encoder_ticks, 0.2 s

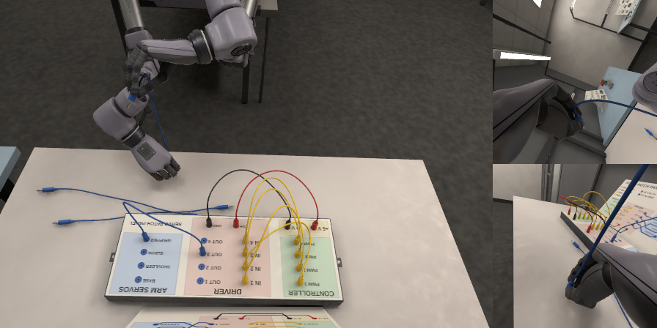R joints 44 -17 69 23 -89 -24, 627 -1 45, -20 25 -95, 71 70 4, 7, tips 15 32 124, 21 57 125, 5 52 125, -11 51 122, -29 52 109. L joints 67 -10 77 57 -88 -64, 687 -17 388, 52 -52 -68, 15 84 -52, 1, tips 15 -39 124, 22 -59 125, 5 -51 124, -11 -50 122, -29 -52 110. Torso joints 354. Base. Camera 1213 189 839, -61 2 -79, -1 100 4
2544,1858,2838,2311,1032,1769,7,15,32,124,21,57,125,5,52,125,-11,51,122,-29,52,109,2813,1940,2926,2702,1046,1318,1,15,-39,124,22,-59,125,5,-51,124,-11,-50,122,-29,-52,110,354,0,0,2048

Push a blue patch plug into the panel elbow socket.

2544,1858,2838,2311,1032,1769,0,18,57,115,20,43,120,5,49,122,-11,49,122,-28,51,109,2813,1940,2925,2702,1047,1318,0,20,-57,117,21,-41,118,5,-52,125,-11,-50,122,-29,-51,110,354,0,0,2048
